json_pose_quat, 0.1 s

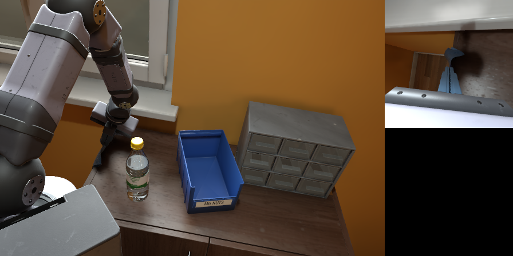R 406 -289 53, 44 7 -89, -65 -66 -37, 2. Camera -328 -14 738, 59 -52 -62, -59 -80 10
{"arm": {"position": [0.406, -0.289, 0.053], "rotation": [0.123, -0.891, 0.392, -0.194], "gripper": 0.002}}

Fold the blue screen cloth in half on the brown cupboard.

{"arm": {"position": [0.406, -0.288, 0.052], "rotation": [0.131, -0.895, 0.389, -0.173], "gripper": 0.000}}
